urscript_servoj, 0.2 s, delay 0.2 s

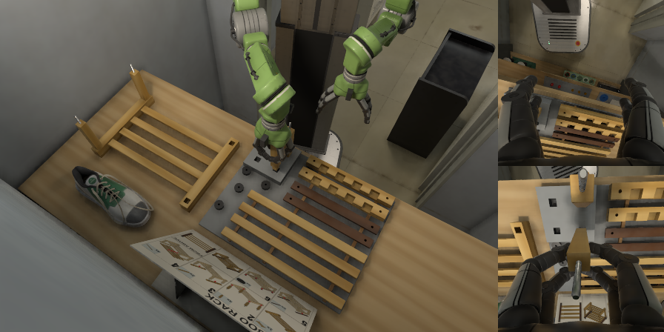R joints -27 -17 64 62 127 139 81, 436 -15 154, 0 0 -100, 29 96 0, 18, tips 18 -18 146, 18 16 145, -18 5 142, -18 -6 142. L joints -18 -35 6 144 114 154 42, 221 155 139, 0 0 -100, 0 100 0, 126, tips 18 74 147, 18 -74 147, -18 -74 147, -18 74 147. Torso joints 828. Base. Camera 953 109 1024, -46 -18 -87, -29 96 -4
servoj([-0.4735, -0.2962, 1.1106, 1.0756, 2.2178, 2.4196, 1.4102]) # right
rq_move(218) # right
set_thumb([0.018, -0.018, 0.146]) # right
set_index([0.018, 0.016, 0.145]) # right
set_middle([-0.018, 0.005, 0.142]) # right
set_ring([-0.018, -0.006, 0.142]) # right
servoj([-0.3065, -0.6137, 0.1128, 2.5146, 1.9940, 2.6933, 0.7290]) # left
rq_move(0) # left
set_thumb([0.018, 0.074, 0.147]) # left
set_index([0.018, -0.074, 0.147]) # left
set_middle([-0.018, -0.074, 0.147]) # left
set_ring([-0.018, 0.074, 0.147]) # left
set_torso([0.828])
set_base([0.000, 0.000, 0.0000])

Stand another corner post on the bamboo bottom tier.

servoj([-0.3164, -0.4430, 1.2560, 1.1114, 2.1640, 2.4919, 1.1988]) # right
rq_move(248) # right
set_thumb([0.018, -0.001, 0.139]) # right
set_index([0.018, -0.006, 0.136]) # right
set_middle([-0.018, -0.006, 0.136]) # right
set_ring([-0.018, 0.005, 0.136]) # right
servoj([-0.3048, -0.6105, 0.1081, 2.5133, 2.0001, 2.6866, 0.7332]) # left
set_torso([0.829])
set_base([0.000, 0.000, -0.0001])
